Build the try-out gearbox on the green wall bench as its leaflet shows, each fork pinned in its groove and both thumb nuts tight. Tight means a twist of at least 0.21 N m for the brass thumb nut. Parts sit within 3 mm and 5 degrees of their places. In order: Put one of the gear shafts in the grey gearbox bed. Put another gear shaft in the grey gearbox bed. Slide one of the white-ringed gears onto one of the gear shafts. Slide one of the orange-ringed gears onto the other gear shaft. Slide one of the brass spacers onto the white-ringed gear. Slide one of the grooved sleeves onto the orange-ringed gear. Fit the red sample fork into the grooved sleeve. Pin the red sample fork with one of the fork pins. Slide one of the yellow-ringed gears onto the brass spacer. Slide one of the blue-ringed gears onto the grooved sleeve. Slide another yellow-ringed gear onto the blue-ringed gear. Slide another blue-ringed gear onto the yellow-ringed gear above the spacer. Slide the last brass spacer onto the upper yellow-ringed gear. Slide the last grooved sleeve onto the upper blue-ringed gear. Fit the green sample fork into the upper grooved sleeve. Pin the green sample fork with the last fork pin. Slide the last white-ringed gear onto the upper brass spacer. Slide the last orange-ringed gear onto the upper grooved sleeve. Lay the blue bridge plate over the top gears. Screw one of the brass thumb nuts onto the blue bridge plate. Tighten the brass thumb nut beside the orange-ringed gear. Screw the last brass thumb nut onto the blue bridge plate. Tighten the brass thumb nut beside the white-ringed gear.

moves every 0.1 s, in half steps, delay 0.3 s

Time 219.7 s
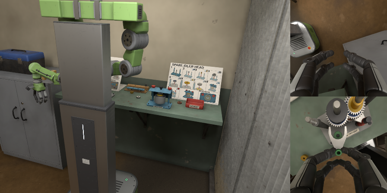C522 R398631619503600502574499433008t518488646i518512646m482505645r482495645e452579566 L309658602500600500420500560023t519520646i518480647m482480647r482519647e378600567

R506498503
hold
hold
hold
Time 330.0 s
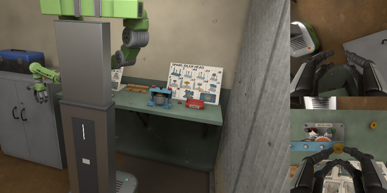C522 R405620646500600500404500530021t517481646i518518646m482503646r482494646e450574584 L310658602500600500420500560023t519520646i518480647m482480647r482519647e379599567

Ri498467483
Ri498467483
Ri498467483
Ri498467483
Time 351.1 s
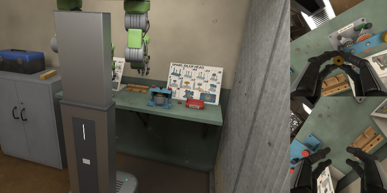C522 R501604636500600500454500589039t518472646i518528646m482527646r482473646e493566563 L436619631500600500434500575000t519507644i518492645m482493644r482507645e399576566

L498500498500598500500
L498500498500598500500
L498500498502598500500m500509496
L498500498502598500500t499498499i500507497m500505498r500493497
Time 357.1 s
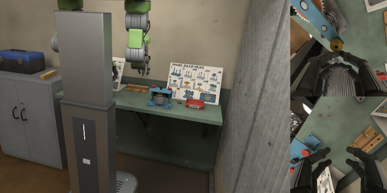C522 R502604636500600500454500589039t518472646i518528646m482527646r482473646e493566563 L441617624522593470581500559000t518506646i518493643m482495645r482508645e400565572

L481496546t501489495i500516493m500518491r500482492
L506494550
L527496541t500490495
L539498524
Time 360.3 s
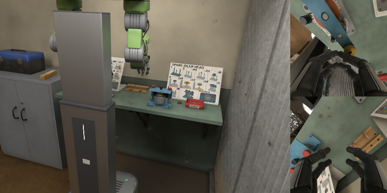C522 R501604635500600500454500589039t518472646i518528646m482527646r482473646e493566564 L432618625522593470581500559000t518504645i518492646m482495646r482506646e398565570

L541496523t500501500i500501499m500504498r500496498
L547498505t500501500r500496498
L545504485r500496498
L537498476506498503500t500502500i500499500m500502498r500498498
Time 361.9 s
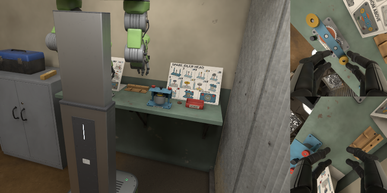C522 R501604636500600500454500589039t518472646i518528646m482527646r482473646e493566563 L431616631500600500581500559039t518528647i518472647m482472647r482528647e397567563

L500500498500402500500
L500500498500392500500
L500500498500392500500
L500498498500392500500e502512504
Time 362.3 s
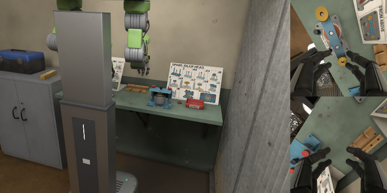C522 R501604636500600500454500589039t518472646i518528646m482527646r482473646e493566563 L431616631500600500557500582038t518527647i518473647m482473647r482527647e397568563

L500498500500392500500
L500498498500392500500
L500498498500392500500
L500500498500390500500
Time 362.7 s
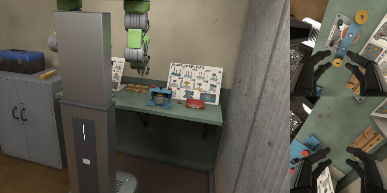C522 R501604636500600500454500589039t518472646i518528646m482527646r482473646e493566563 L431616631500600500478500598038t518527647i518473647m482473647r482527647e397572564

L500500498500392500500e500508502
L500500498500392500500
L500500498500392500500e500502500
L500498498500392500500e500498500
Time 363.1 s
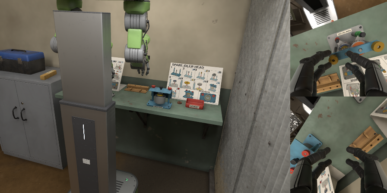C522 R501604636500600500454500589039t518472646i518528646m482527646r482473646e493566563 L431616631500600500409500541038t518527647i518473647m482473647r482527647e398576565

Re500502502 L500498498500392500500e500494500
L500498498502392500500
L500498498502392500500
L500500498500392500500
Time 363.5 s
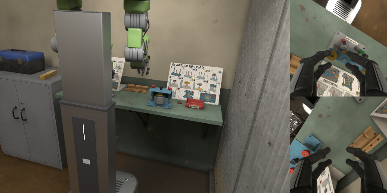C522 R501604636500600500454500589039t518472646i518528646m482527646r482473646e493566563 L431616631499600500404499471038t518527647i518473647m482473647r482527647e398576565

L500500498500394500500
L500498498500392500500
L500504498500416498500
L500514498502460500500
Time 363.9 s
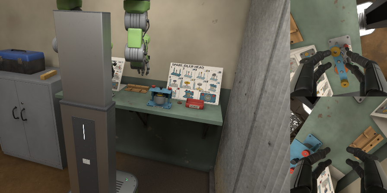C522 R501604636500600500454500589039t518472646i518528646m482527646r482473646e493566563 L431616631499600500455500410038t518527647i518473647m482473647r482527647e398578566

L500518498t500494500i500506500m500505500r500495500
L500516498500500500500
L500512498t500494500i500506500m500505500r500495500
Lt500494500i500506500m500505500r500495500
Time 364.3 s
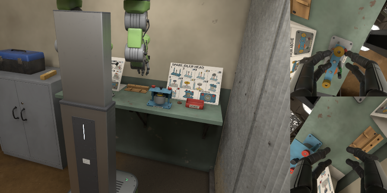C522 R501604636500600500454500589039t518472646i518528646m482527646r482473646e493566563 L431618631499600500503500400036t518526647i518474647m482474647r482526647e398582566

Lt500499500i500505500m500505500r500495500
Lt500498499i500502499m500501499r500498499
Lt500493497i500510496m500507497r500493497
Lt500487495i500517493m500514494r500486494
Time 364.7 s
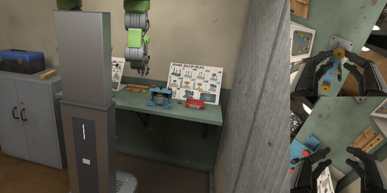C522 R501604636500600500454500589039t518472646i518528646m482527646r482473646e493566563 L431620631500600500503500400025t518521647i518479647m482480647r482520647e398583566

Lt500484494i500521491m500517493r500483493
L498498502500524500500t500478491i500529487m500521490r500479490
L501498508500568500500t501475489i500533483m500519490r500481490
L503498512500596500500t500474488i500536482m500519490r500481490
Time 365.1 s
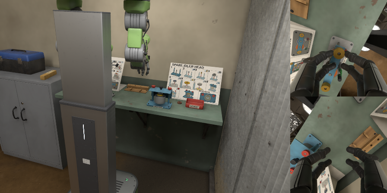C522 R501604636500600500454500589039t518472646i518528646m482527646r482473646e493566563 L431620631500600500503500400023t518520646i518481646m482492642r482508642e398583566

L506498513500604500500t500474488i500536481
L509498511500606500500
L511496509500606500500
L513498507500606498500
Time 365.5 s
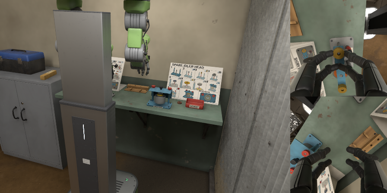C522 R501604636500600500454500589039t518472646i518528646m482527646r482473646e493566563 L432620634499600500443499418022t518519646i518481646m482495641r482505641e399581568

L514498502500608498500
L514496498500606500500
L516498496500604500500
L515498492500606500500
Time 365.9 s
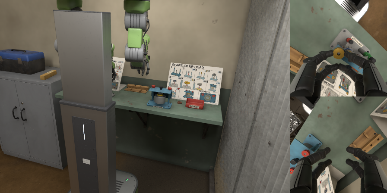C522 R501604636500600500454500589039t518472646i518528646m482527646r482473646e493566563 L435620636500600500401500485022t518519646i518481646m482495641r482505641e400578570

L513496490500606500500
L511496487500606498500
L508496485500606498500
L506498483500608500500
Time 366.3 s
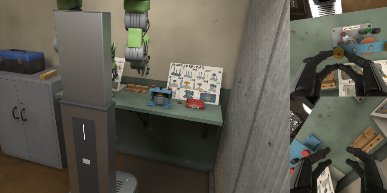C522 R501604636500600500454500589039t518472646i518528646m482527646r482473646e493566563 L438620635499600500420500560022t518518646i518480646m482495641r482505641e401575570

L502498482500606500500
L498496482500606500500
L496496482500606500500
L492498483500606500500
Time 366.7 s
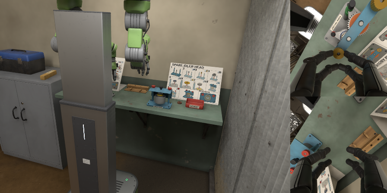C522 R501604636500600500454500589039t518472646i518528646m482527646r482473646e493566563 L440620632500600500488500599022t518519646i518481646m482495641r482505641e400573568

L488498483500606500500
L486496485500606500500
L484496488500606500500
L483498492502606500500
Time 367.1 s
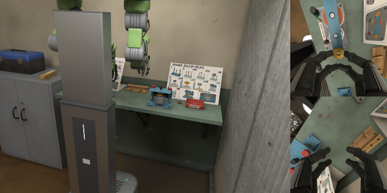C522 R501604636500600500454500589039t518472646i518528646m482527646r482473646e493566563 L439620628500600500563500577022t518519646i518481646m482495641r482505641e398570564

L481496496502606500500
L480496498500606500500
L482496502500606502500
Re500502502 L484496504502590500500e498474496
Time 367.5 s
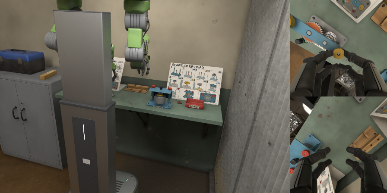C522 R501604636500600500454500589039t518472646i518528646m482527646r482473646e493566563 L437620627500600500598500518022t518519646i518481646m482495641r482505641e396567562

L488496503502560500500
L494496503502532500500
hold
L498496500500502500500
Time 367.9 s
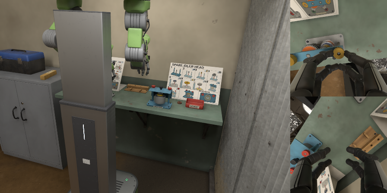C522 R501604636500600500454500589039t518472646i518528646m482527646r482473646e493567564 L433620627500600500584500446022t519519646i518481646m482495641r482505641e395562560

hold
hold
Lt500486495i501520492m500510495r500490495
Lt500499500i500501500m500501500r500499500
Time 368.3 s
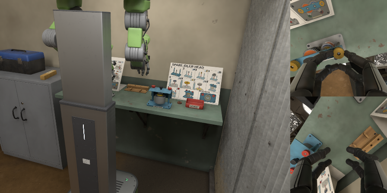C522 R501604636500600500454500589039t518472646i518528646m482527646r482473646e493567564 L433620627500600499582500442022t519519646i518481646m482495641r482505641e395562560

Lt500501500i500499500m500499500r500501500
Lt500501500i500498500m500499500r500501500
Lt500501499i500498499m500498499r500502499
Lt500501499i500498500m500498500r500502500
Lt499506499i500494500m500488502r500512502
Lt499507499i500495500m500485504r500515504
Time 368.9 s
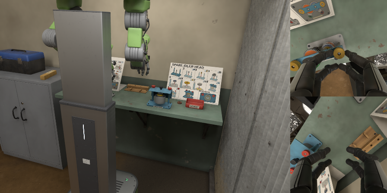C522 R501604636500600500454500589039t518472646i518528646m482527646r482473646e493567564 L433620628500600500582500442028t519523647i518478646m482492641r482508642e395562560

Lt499504500m500486504r500515504
Lt500499500i500499500m500490503r500510503
hold
Lr500503501
hold
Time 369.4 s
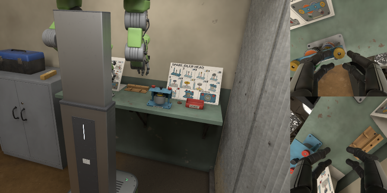C522 R501604636500600500454500589039t518472646i518528646m482527646r482473646e493567564 L433620627500600500582500442039t518528646i518474646m482478645r482522645e395562560

hold
L506500495502454500500m500499500
L513500492502408500500
L517500494500392500500
L518498498500390500500
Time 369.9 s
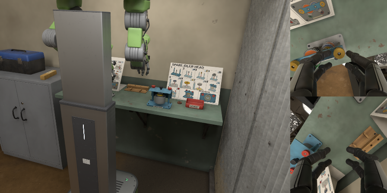C522 R501604636500600500454500589039t518472646i518528646m482527646r482473646e493567564 L433620627500600500584500446036t519526646i518474646m482475646r482526647e395562560

L516498502500390500500
L515500504500390500500
L513500507500392500500
L511498509500390498500
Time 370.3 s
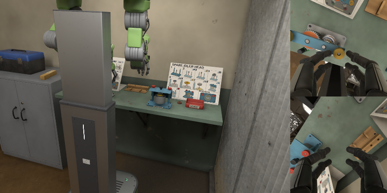C522 R501604636500600500454500589039t518472646i518528646m482527646r482473646e493567564 L437620627500600500597500524036t519526646i518474646m482474646r482526647e397566562

L507498511500390500500
L506498513500392500500
L504500516502392500500
L500500514502398500500t500498500i500502500m500502500r500497500
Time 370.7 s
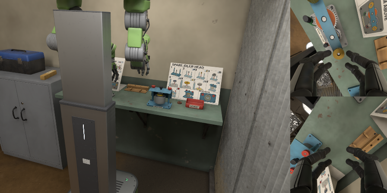C522 R501604636500600500454500589039t518472646i518528646m482527646r482473646e493567564 L439620629500600500557500582036t519526646i518474646m482474646r482526647e398569565

L499498508500436500500t500492500i500505500m500508500r500495500
Lt500496500m500509500r500495500
Lt500496500i500505500m500504500r500495500
L498498496500500500500t500501500i500500501m500504500r500495500
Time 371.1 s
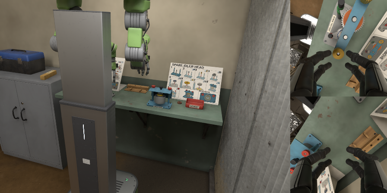C522 R501604636500600500454500589039t518472646i518528646m482527646r482473646e493567564 L440620632500600500474500597034t519525646i518474646m482474646r482525647e400573568

Lt500495499i500508498m500506498r500493498
L500500498t500485495i500521492m500519492r500481492
Lt500478491i500531485m500528486r500473486
L500500498500508500500m500523488
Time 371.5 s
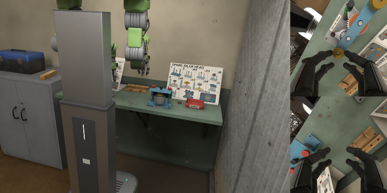C522 R501604636500600500454500589039t518472646i518528646m482527646r482473646e493567563 L440620632500600500470500595028t519521646i518477647m482481646r482520647e400573568

L501498492500546500500t500476489i500533484m500518491r500482491
L502498486500586500500t500475489i500535483m500519490r500480490
L500498482500604500500
L496498482500608500500t499476489r500480489
